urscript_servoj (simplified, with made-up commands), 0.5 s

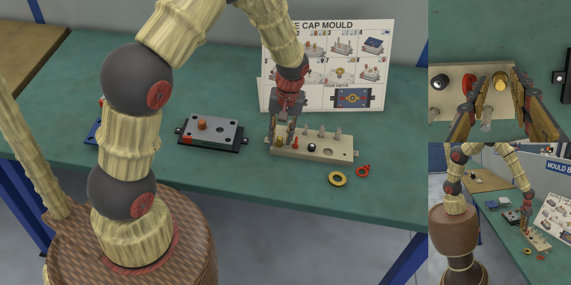R joints 8 20 30 98 0 32 -32, 562 -73 917, 0 0 -100, -41 91 0, 34. Torso joints 273. Base. Camera -203 -402 1807, 53 40 -75, 59 -81 -2
servoj([0.1384, 0.3564, 0.5195, 1.7039, 0.0024, 0.5558, -0.5610])
rq_move(189)
set_torso([0.273])
set_base([0.000, 0.000, 0.0000])

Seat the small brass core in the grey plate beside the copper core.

rq_move(255)
